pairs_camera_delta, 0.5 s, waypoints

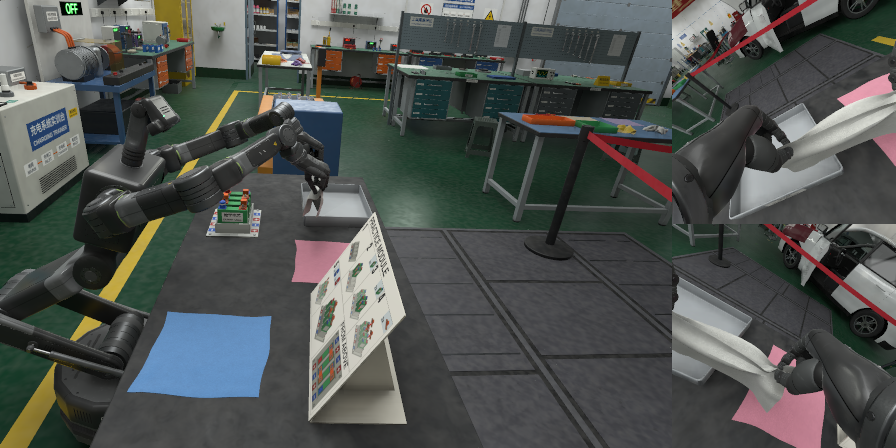R -60 -107 1395, -1 80 59, 100 -5 9, 0, tips 16 41 124, 17 56 125, 6 45 63, -11 43 55, -22 42 51. L -80 -199 1570, 3 96 29, -99 6 -10, 0, tips 16 -40 123, 17 -55 124, 6 -45 63, -10 -43 56, -22 -42 51. Base. Camera 1513, 8 -90 -44

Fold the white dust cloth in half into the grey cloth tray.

R: position x=+1 y=-1 z=+0 rotation rx=-0.1 ry=-0.2 rz=+0.5 thumb thumb_x=+1 thumb_y=+14 thumb_z=-6 index index_x=+1 index_y=-15 index_z=-6 middle middle_x=+0 middle_y=-1 middle_z=+1 ring ring_x=+0 ring_y=+0 ring_z=+0 little little_x=+0 little_y=+0 little_z=+0 | L: position x=+0 y=-1 z=+2 rotation rx=+0.0 ry=-0.2 rz=+0.0 thumb thumb_x=+4 thumb_y=-33 thumb_z=-18 index index_x=+6 index_y=+30 index_z=-17 middle middle_x=+0 middle_y=+0 middle_z=+0 ring ring_x=+0 ring_y=+0 ring_z=+0 little little_x=+1 little_y=+1 little_z=+0 | base forward=+35 left=+130 turn_left=+0.0
